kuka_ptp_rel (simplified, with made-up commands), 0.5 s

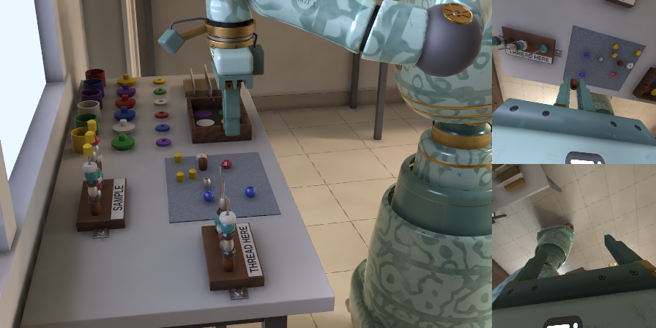R joints 2 120 20 136 -88 90 -157, 334 -307 276, 0 0 -100, 0 -100 0, 110. L joints 59 59 -36 90 119 -134 75, 503 436 145, 0 -1 -100, 12 -99 1, 14. Torso joints 282. Camera 501 1329 520, -2 -90 -44, -100 2 -1

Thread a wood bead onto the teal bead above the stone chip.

R: PTP_REL {A1 0.03, A2 -0.07, A3 -0.08, A4 0.05, A5 -0.07, A6 -0.01, A7 0.01}
L: PTP_REL {A1 2.61, A2 -1.37, A3 4.59, A4 -17.67, A5 -6.62, A6 0.35, A7 -18.03}
L: GRIP(0.4)
